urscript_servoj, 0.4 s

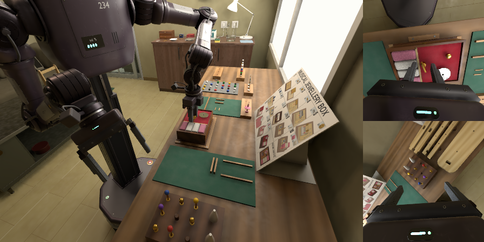R joints -15 5 -9 138 9 -88 29, 439 -182 230, 56 7 -82, -36 -88 -32, 110. L joints 65 63 -95 121 -71 -24 156, 327 234 84, 0 0 -100, -20 98 0, 37. Torso joints 780. Base. Camera 738 -291 550, -55 59 -59, 76 65 -5
servoj([-0.2678, 0.0787, -0.1609, 2.4160, 0.1574, -1.5355, 0.5008]) # right
rq_move(0) # right
servoj([1.1298, 1.0965, -1.6616, 2.1196, -1.2438, -0.4237, 2.7302]) # left
rq_move(169) # left
set_torso([0.780])
set_base([0.000, 0.000, 0.0000])

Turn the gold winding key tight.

servoj([1.1144, 1.0980, -1.6424, 2.1188, -1.2515, -0.4252, 2.8933]) # left
rq_move(220) # left
set_base([0.000, 0.000, 0.0003])
